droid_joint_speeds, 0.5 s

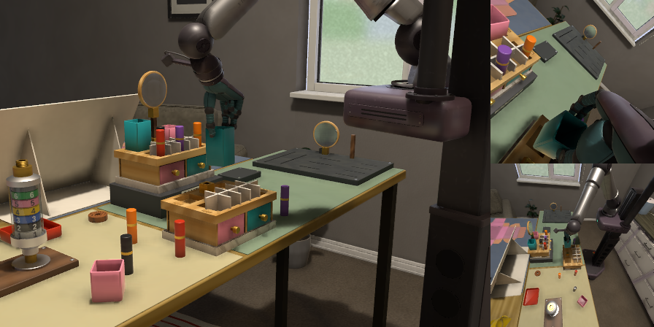R joints -38 48 21 89 138 -76 -32, 404 300 219, -6 3 -100, 32 -95 -5, 49, tips 15 14 124, 23 78 125, 6 78 125, -10 43 56, -22 42 50. Torso joints 842. Base. Camera -599 1088 452, 73 -64 -24, -65 -76 1

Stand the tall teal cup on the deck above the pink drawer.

[-0.26, 0.43, 0.00, -0.64, 0.17, -0.26, 0.15, 0.65, 0.000, 0.000, 0.000, 0.000, 0.000, 0.000, 0.000, 0.000, 0.000, 0.000, 0.000, 0.000, 0.000, 0.000, 0.000, 0.001, 0.000, 0.000, 0.000]
